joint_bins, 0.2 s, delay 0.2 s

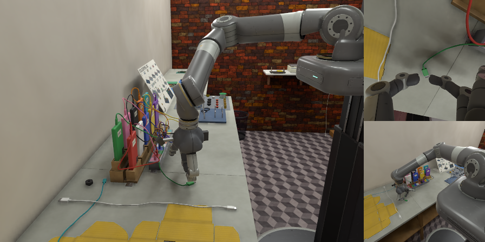R joints 33 91 66 103 105 -83 -7, 561 124 847, 1 -7 -100, 21 -97 7, 19, tips 0 -23 158, 30 125 157, 0 20 160, -30 125 157. Torso joints 919. Base. Camera 583 951 1338, 0 -94 -34, -100 1 -1

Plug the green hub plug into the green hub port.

126 133 126 123 122 129 128 33 128 128 128 128 128 128 128 128 128 128 128 128 126 128 128 128
